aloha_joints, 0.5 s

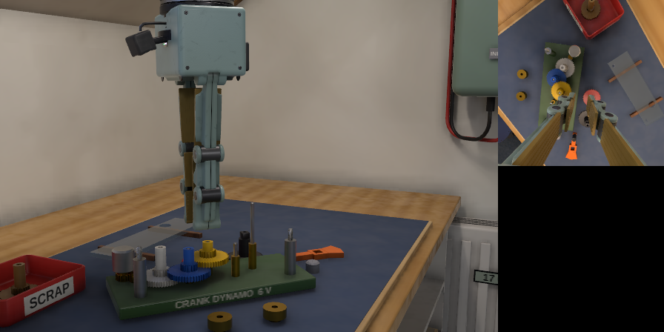R joints 10 53 81 0 46 121, 928 -157 96, -1 0 -100, 75 -66 -1, 27. Torso joints 153. Camera 570 426 259, 44 -88 -16, -89 -45 0
[0.174, 0.931, 1.419, 0.004, 0.801, 2.113, 0.15, 0.153]

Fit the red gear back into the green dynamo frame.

[0.196, 0.995, 1.358, 0.001, 0.787, 2.093, 0.17, 0.153]
